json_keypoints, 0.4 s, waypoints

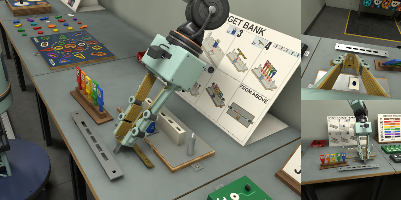R 337 -726 53, -58 -1 -81, -2 100 0, 30. Base. Camera 81 -1218 506, 45 71 -54, 86 -51 6
{"arm": {"points": [406.3, -724.5, 151.0, 337.3, -751.3, 53.3, 336.2, -701.0, 53.2]}, "base": [0.0, 0.0, 0.000]}

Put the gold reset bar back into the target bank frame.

{"arm": {"points": [405.7, -724.6, 150.8, 337.0, -736.1, 52.6, 336.6, -715.8, 52.6]}, "base": [0.0, -0.6, 0.000]}
